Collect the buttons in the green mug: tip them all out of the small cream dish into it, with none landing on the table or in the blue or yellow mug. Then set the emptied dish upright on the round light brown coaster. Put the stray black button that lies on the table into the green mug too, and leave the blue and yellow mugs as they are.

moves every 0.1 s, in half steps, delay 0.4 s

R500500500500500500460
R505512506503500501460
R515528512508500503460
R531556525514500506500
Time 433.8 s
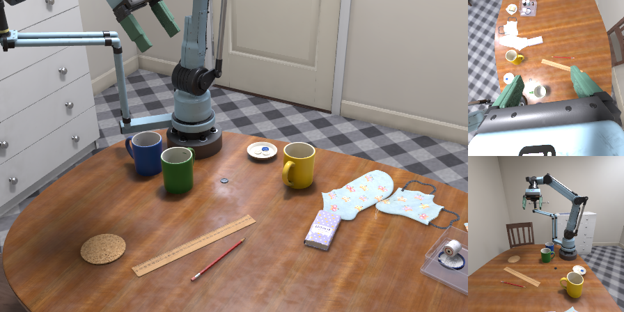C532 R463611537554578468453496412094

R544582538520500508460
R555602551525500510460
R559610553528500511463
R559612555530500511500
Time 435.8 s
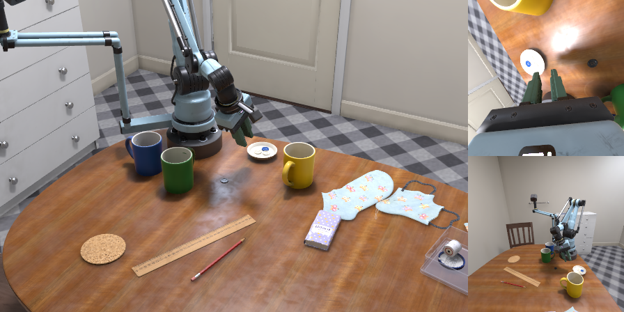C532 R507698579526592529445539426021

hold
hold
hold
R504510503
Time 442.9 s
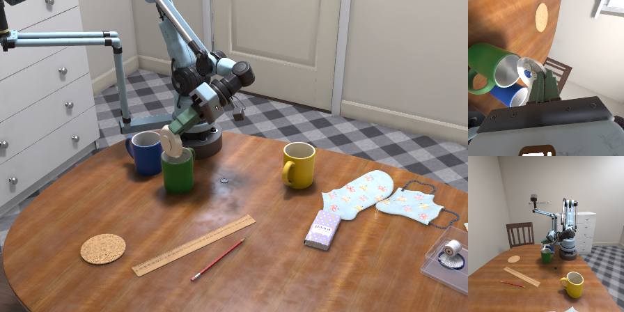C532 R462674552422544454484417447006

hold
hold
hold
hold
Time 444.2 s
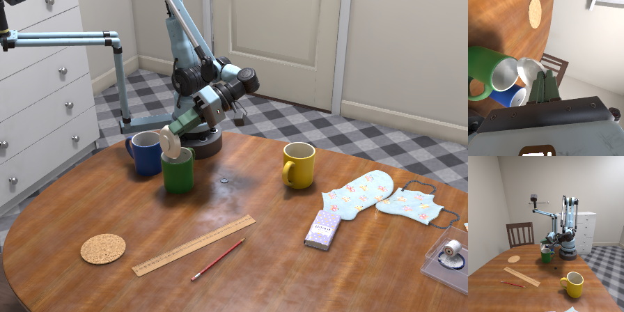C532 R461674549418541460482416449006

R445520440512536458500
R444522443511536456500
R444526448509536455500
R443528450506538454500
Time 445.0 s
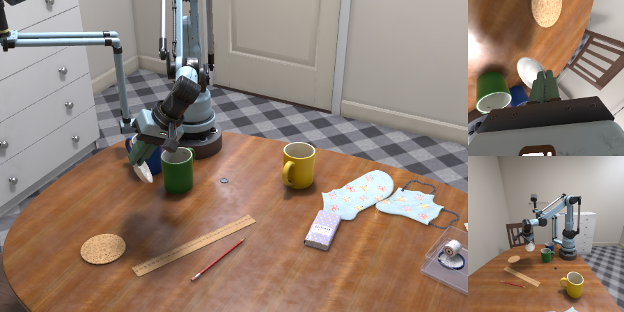C532 R441679526446584509422454457006

R456546462489542452500
R460548462484542452500
R466552464481542454500
R471552465480540456500
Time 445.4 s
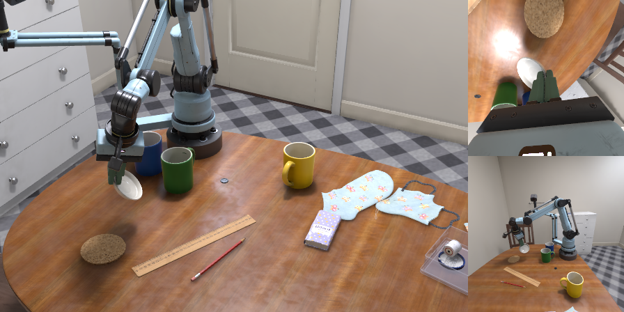C532 R431686517479596520403483481006

R477550467480536461500
R482548469478534466500
R486546473479528472500
R490542476482524478500
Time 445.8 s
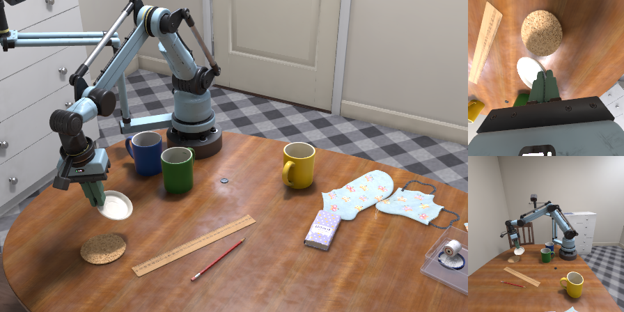C532 R423695509517598512402516509006

R493538481486518482500
R495534485489514488500
R497528490494510492500
R499522494495506496500
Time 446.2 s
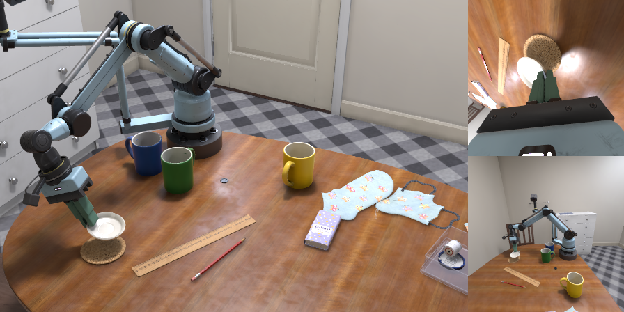C532 R419705503540591493413541527006

R499514498
hold
hold
hold
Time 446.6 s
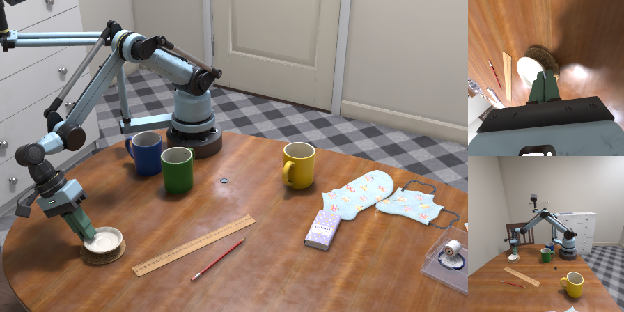C532 R418712500548586481420551532006

R500502500501500502512
hold
hold
hold
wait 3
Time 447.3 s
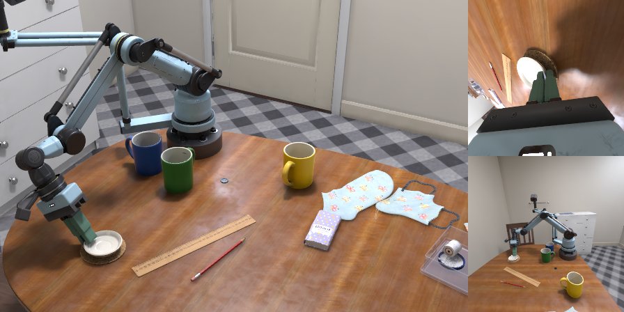C532 R418713499549585480421553532006

hold
R496480505500498500500
R490458507499496503500
R499436512496488506500
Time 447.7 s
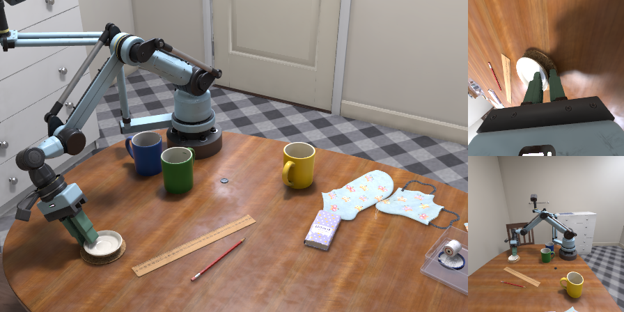C532 R418713499548585480421552532018

R519430515491480513500
R552440518488468520500
R581456522486460525500
R597472527488456524500
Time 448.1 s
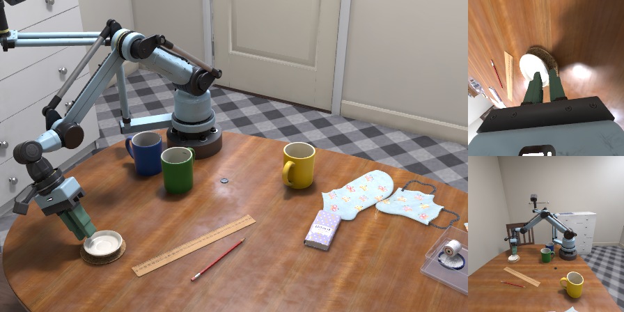C532 R417708500548586481420551531018

R600482537488456524500
R600486546489456523500
R600486555491458522522
R597486563493460522500
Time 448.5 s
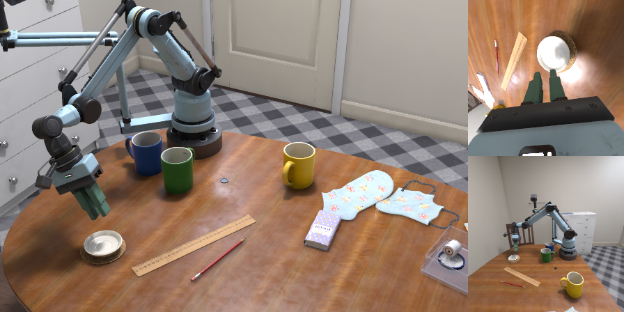C532 R430697505538591484408540504018

R596486570494460519500
R594488575496460518500
R591488577497462517500
R590490584499464516500
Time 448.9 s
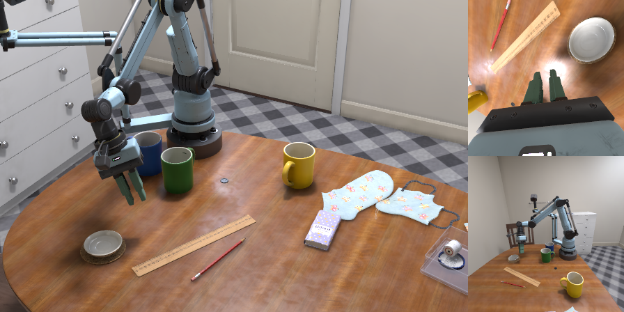C532 R447695514529595486406526478018

R589490587498466514500
R587494591498466514500
R587498592500468513500
R583512592502468513500
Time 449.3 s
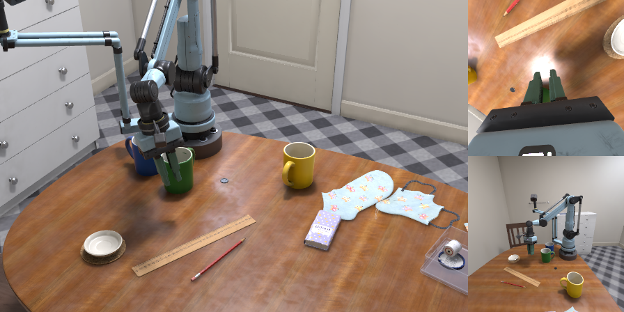C532 R465692529520597490412513453018

R579528590503470510500
R564550573502476508500
R546564551503484505500
R526560529
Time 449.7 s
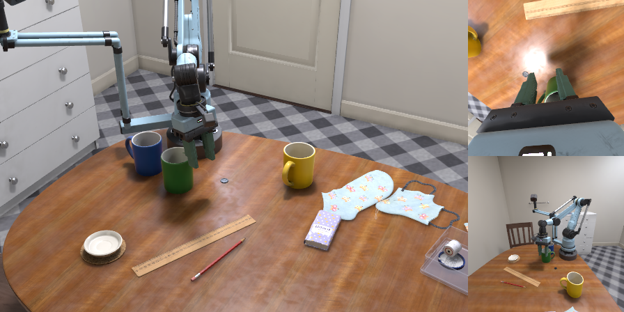C532 R482691547511599492424503435040

R513546512
R505526504500500500500
hold
hold
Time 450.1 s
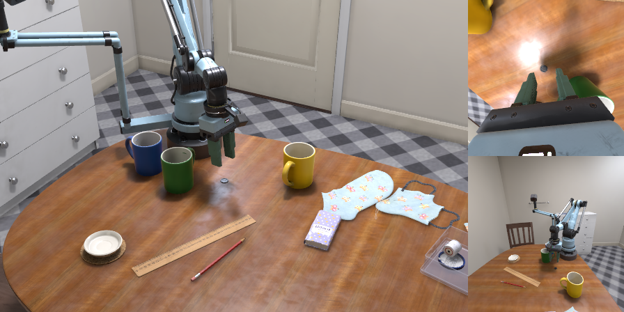C532 R493702560506600494435500424040

hold
R501512497
R501524497
R502534499
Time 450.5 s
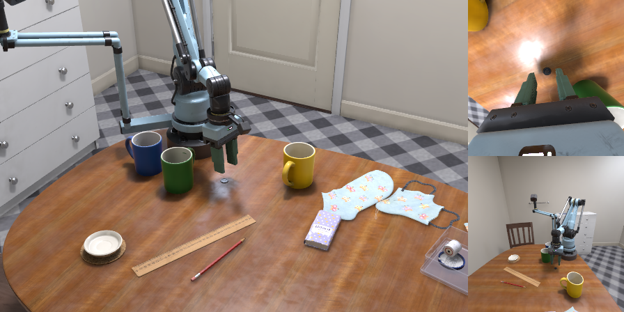C532 R494706561506600494435500424040

R503536501
R502534499
R502530499
R502524499
R500516500
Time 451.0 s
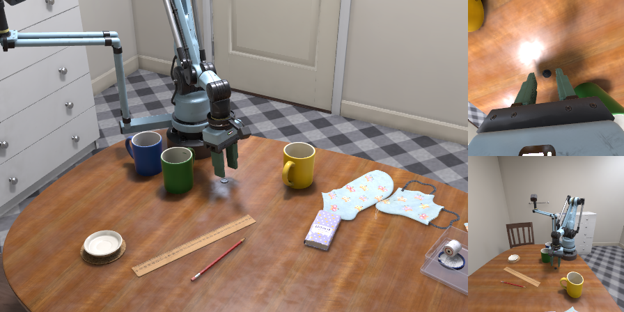C532 R494710561506600494435500424040

R500508500
R500504500
hold
R500500500500500500476
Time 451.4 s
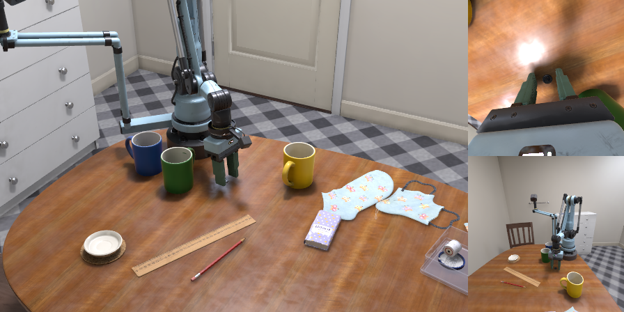C532 R494716561506600494435500424040

hold
hold
hold
hold
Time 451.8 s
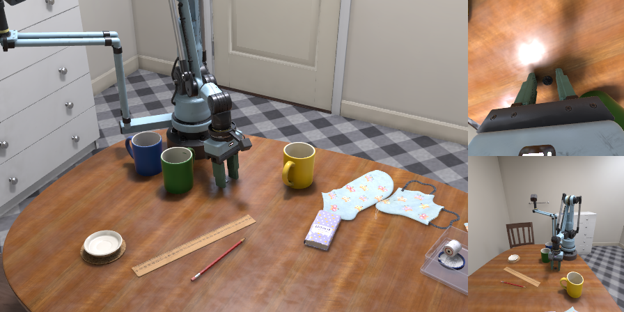C532 R494717561506600494435500424040

hold
R500500500500500500493
R500500500500500500504
hold
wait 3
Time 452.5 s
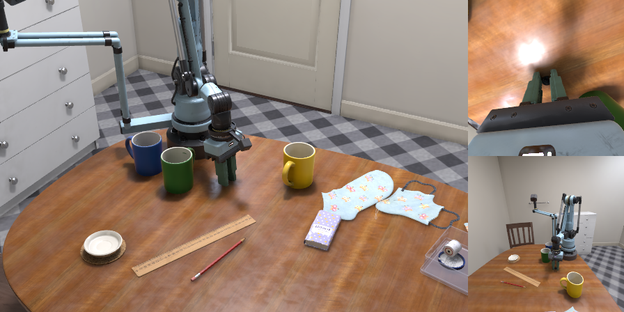C532 R494717561506600494435500424021

hold
R500486500500500500505
R500470500
R497452499500502500500
R493442499500504500500
R488434499500508500500
R482430500500512500500
R470422499500520500500
R458420497500530500500
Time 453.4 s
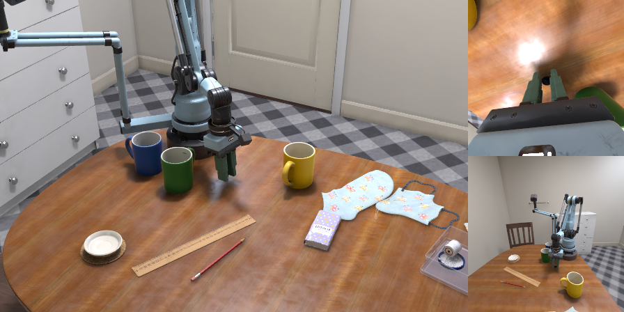C532 R494712560506600494435500424021

R442426496500542500500
R428438494498550501500
R417456495498556501500
R414474494498558501500
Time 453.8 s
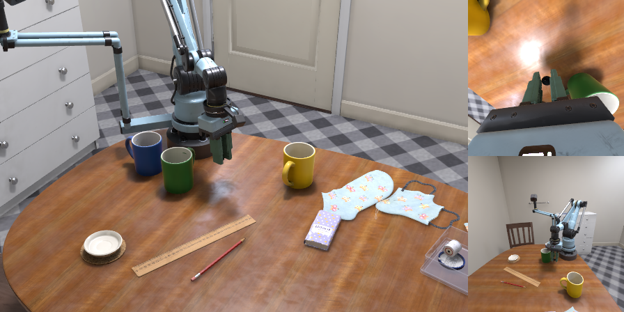C532 R491698560506600494429500429021

R422494493498554501500
R434506493498548501500
R453516495498534501500
R469518496498522501500
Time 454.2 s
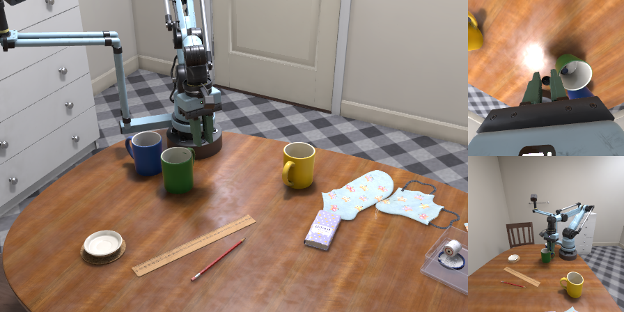C532 R476685559504600492409500459021

R486512498
hold
hold
hold
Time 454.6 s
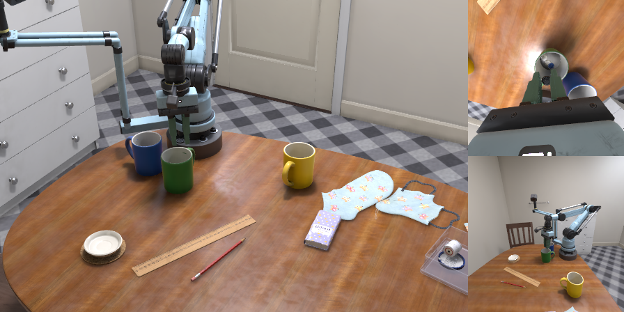C532 R465686558502599490401500484021

R499516498
R501532497
R500546496
R502550495
R500544496
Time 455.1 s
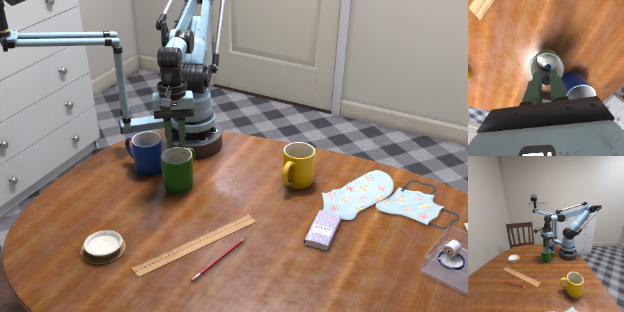C532 R463688558501599489401500488021

R501532497
R500516500
R500506500
hold
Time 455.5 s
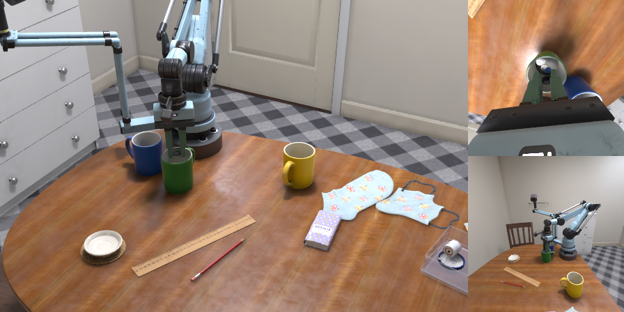C532 R463695557501599489401500488021

hold
R500500500500500500510
R500500500500500500507
hold
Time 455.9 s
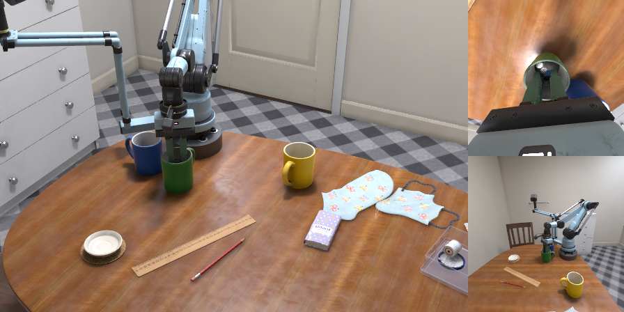C532 R464700557501599489401500488021

hold
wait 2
R500496500
R501480502
R500458504500500500540
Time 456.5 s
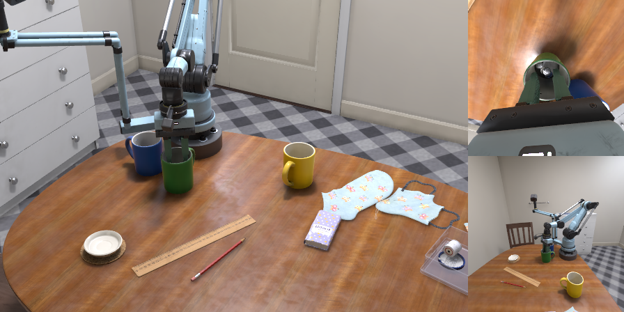C532 R463700557501599489401500488028

R499426507500500500540
R498404510500500500540
R499394512502500499540
R499402512502500499540
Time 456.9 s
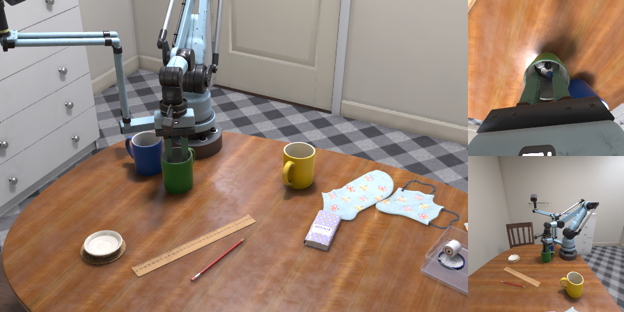C532 R464698557501599489401500488028

R499424507500500500536
R500446504
R499474503
hold
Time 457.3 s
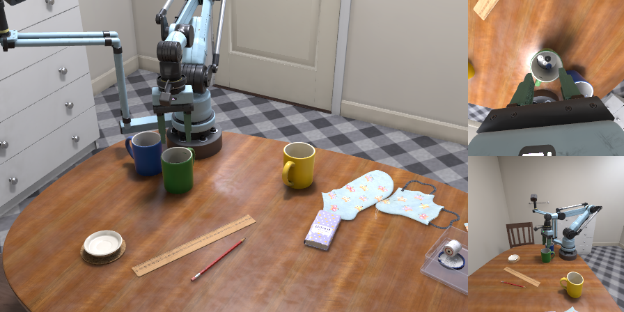C532 R463681559501599489401500488058

R500500500
hold
hold
hold
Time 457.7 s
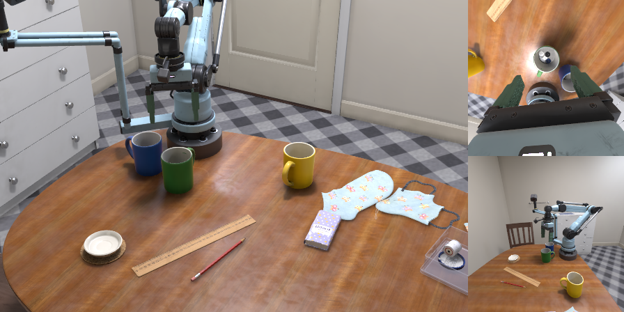C532 R463670560501599489401500488094

hold
hold
hold
hold
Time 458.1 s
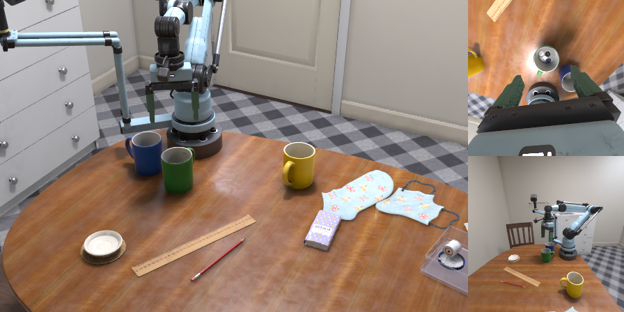C532 R463670560501599489401500488094

hold
hold
hold
hold
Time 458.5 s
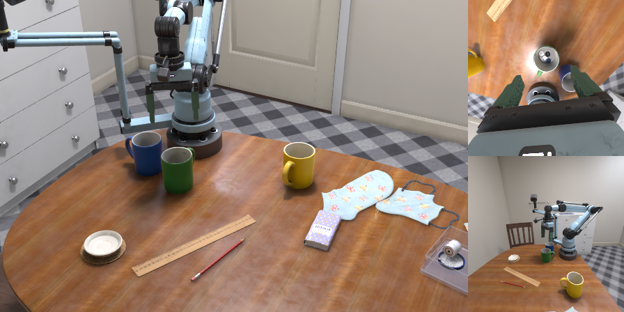C532 R463670560501599489401500488094

done
